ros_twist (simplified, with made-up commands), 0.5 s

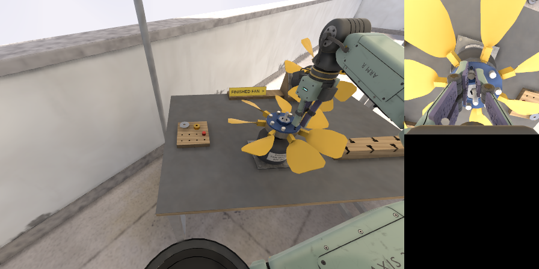R 641 -358 221, 0 0 -100, -28 96 0, 10. Base. Camera 238 -6 560, 72 -5 -69, -7 -100 0

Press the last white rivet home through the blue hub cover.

twist: {linear: {x: 0.000, y: 0.000, z: -0.016}, angular: {x: 0.00, y: 0.00, z: 0.00}}
gripper: {position: 0.000}
cmd_vel: {linear: {x: 0.000, y: 0.000}, angular: {z: 0.000}}
